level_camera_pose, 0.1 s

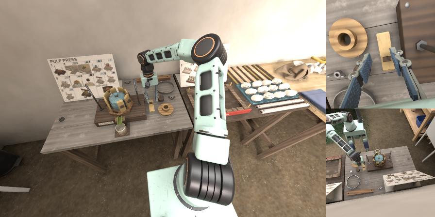R -76 591 562, 5 99 -13, -96 2 -27, 46. Base. Camera 668, 0 78 63, 100 0 0
R481648390505599487404502473046 B500500500

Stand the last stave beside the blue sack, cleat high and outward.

R479651393504598481402500481046
